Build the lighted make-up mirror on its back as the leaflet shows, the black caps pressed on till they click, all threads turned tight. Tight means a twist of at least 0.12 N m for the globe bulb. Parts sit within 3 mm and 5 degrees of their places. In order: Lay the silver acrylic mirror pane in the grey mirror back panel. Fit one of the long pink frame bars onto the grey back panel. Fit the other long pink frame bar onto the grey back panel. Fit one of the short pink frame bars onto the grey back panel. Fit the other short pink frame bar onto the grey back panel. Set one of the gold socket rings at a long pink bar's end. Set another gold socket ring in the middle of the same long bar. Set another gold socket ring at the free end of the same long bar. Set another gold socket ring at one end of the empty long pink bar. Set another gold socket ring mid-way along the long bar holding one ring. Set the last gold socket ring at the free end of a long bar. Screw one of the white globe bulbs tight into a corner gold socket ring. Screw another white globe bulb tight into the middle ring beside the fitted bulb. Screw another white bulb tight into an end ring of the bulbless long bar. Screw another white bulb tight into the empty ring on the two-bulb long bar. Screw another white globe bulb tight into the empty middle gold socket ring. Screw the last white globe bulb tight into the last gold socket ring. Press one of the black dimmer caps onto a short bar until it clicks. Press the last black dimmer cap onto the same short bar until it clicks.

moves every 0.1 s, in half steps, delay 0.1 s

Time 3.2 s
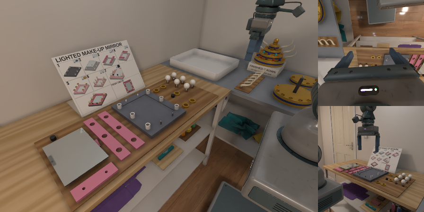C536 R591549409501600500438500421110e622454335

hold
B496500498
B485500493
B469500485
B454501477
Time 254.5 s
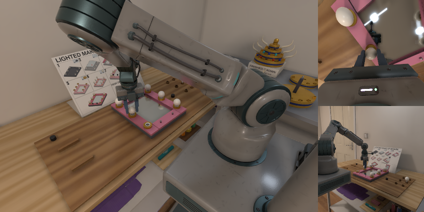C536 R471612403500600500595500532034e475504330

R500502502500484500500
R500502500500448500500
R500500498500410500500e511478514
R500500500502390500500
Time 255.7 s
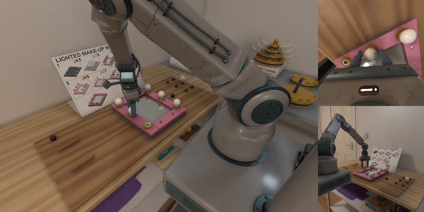C536 R471612403500600500443500582053e485490344

R500500500500384500500e524474534
R500500500500384500500
R500500500500384500500
R500500500500386502500
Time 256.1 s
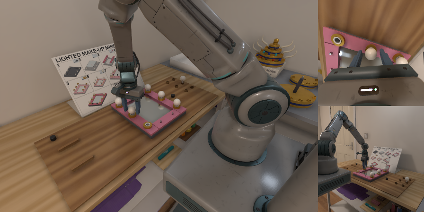C536 R471612403500600500401500516053e490485351

R500498500500386502500e526482533
R500498500502386500500
R500500500502384500500
R500500500500384500500
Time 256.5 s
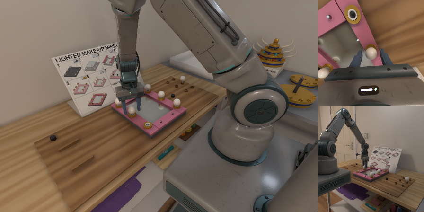C536 R471612403500600500420500439053e495481358

R502500502500386500500
R500500500502386500500
R500500500502386500500
R500498500500384500500
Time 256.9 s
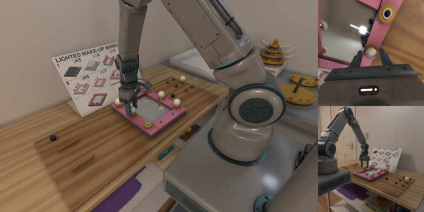C536 R471612403500600500489500401053e501479366

R500498500500384500500e523494532
R500500500500386500500
R500500500502386500500
R500500500500386500500
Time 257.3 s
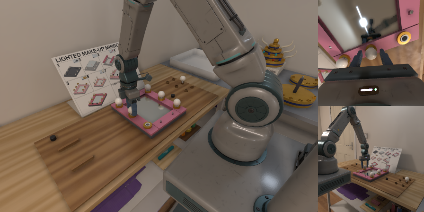C536 R471612403500600500564500423053e506478372

R502500500500386500500
R500500500500386500500
R500500500500384500500e523502528
R500500500500384500500
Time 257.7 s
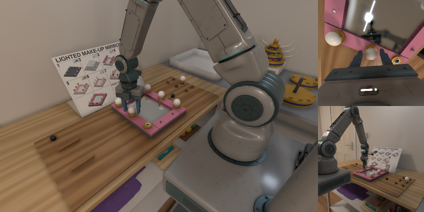C536 R471612403500600500600500494053e511478379

R500500500500392500500
R500500500500432502500
R502500500500472502500
hold
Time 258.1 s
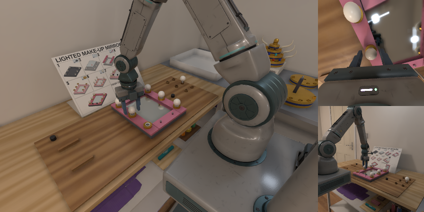C536 R471612403500600500585500552053e514479383

R500500500
hold
R500500500500504500476
R500500500500506500500
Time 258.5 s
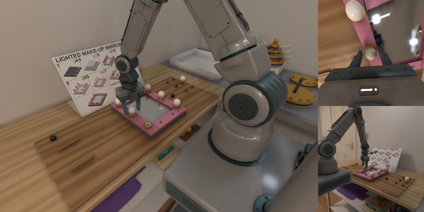C536 R471612403500600500585500553050e514479383

R500500500500532500500
R500500500500574500500
R500500500500606500500
R500500500498616500494
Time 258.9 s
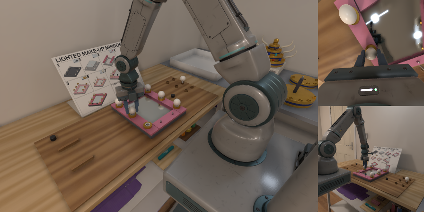C536 R471612403500600500595500531033e513479381

R500500500498618500500
R500500500498618500500e471500461
R500500500500618500500
R500500500500616500500
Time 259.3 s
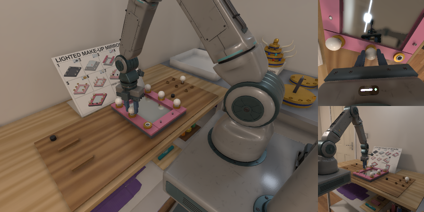C536 R471612403500600500582500442033e506478372

R500500500500616500500
R500500500498618500500
R500500500498618500500
R500500500498618500500
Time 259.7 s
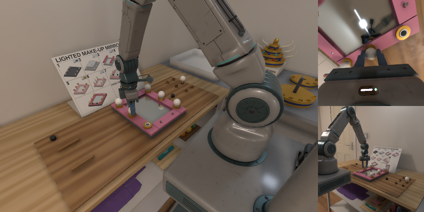C536 R471612403500600500523500403033e502479367

R500500500498618500500
R500500500498618500500e469512462
R500500500498618500500
R500500500498618500500
